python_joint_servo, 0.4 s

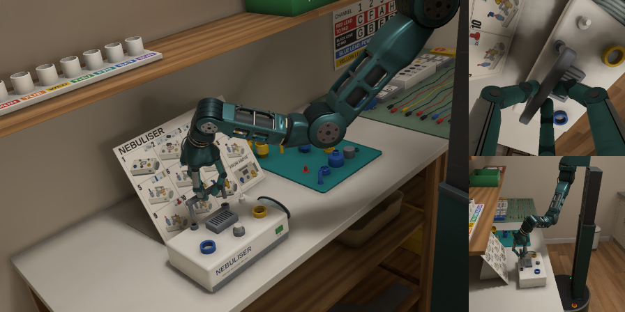R joints -64 37 75 -31 -87 -133, 362 452 161, 0 -1 -100, -98 -20 1, 18, tips 0 -20 153, 14 8 152, -14 8 151. Torso joints 762. Base. Camera -641 886 827, 78 -41 -47, -52 -84 -13
arm.servo_j([-1.118, 0.647, 1.317, -0.537, -1.511, -2.320])
arm.gripper.move(0.018)
arm.move_thumb(0.000, -0.020, 0.153)
arm.move_index(0.014, 0.008, 0.152)
arm.move_middle(-0.014, 0.008, 0.151)
torso.move(0.762)
base.move(0.000, 0.000, 0.000)

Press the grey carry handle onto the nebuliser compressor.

arm.servo_j([-1.120, 0.638, 1.306, -0.534, -1.480, -2.312])
arm.gripper.move(0.003)
arm.move_thumb(0.000, -0.008, 0.148)
arm.move_index(0.008, 0.000, 0.148)
arm.move_middle(-0.008, 0.004, 0.148)
